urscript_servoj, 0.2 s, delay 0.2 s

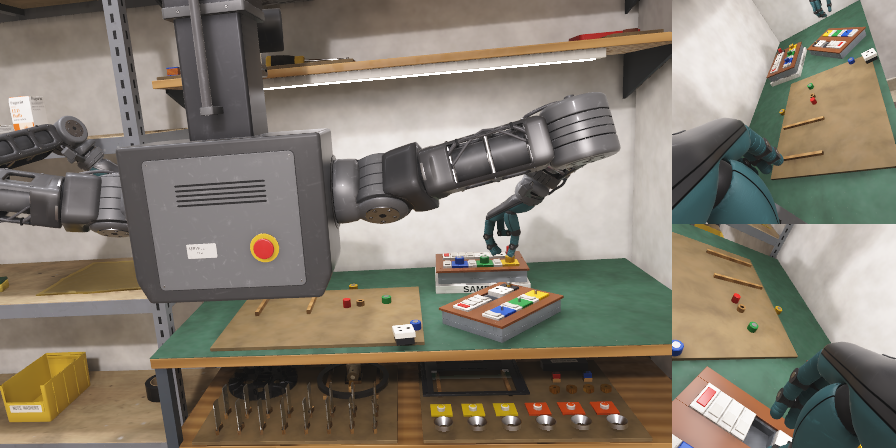R joints 50 114 -65 111 134 -52 -63, 364 -506 178, -1 0 -100, 69 72 -1, 23, tips 15 28 125, 24 66 126, 6 66 126, -10 40 66. L joints 63 117 -46 127 136 -70 -46, 321 382 329, 1 1 -100, -51 86 0, 96, tips 15 12 123, 21 -106 124, 4 -106 125, -13 -107 122. Torso joints 378. Base. Camera -923 -294 538, 97 13 -21, 12 -99 -8
servoj([0.8699, 1.9929, -1.1323, 1.9409, 2.3437, -0.9012, -1.1041]) # right
rq_move(193) # right
set_thumb([0.015, 0.028, 0.125]) # right
set_index([0.024, 0.066, 0.126]) # right
set_middle([0.006, 0.066, 0.126]) # right
set_ring([-0.010, 0.040, 0.066]) # right
servoj([1.0982, 2.0357, -0.8094, 2.2168, 2.3783, -1.2289, -0.8068]) # left
rq_move(0) # left
set_thumb([0.015, 0.012, 0.123]) # left
set_index([0.021, -0.106, 0.124]) # left
set_middle([0.004, -0.106, 0.125]) # left
set_ring([-0.013, -0.107, 0.122]) # left
set_torso([0.378])
set_base([0.000, 0.000, 0.0000])

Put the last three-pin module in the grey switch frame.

servoj([0.8696, 1.9945, -1.1330, 1.9423, 2.3435, -0.9012, -1.1041]) # right
set_index([0.024, 0.067, 0.126]) # right
set_middle([0.006, 0.067, 0.126]) # right
servoj([1.0991, 2.0377, -0.8108, 2.2180, 2.3792, -1.2290, -0.8076]) # left
set_base([0.000, 0.007, 0.0000])
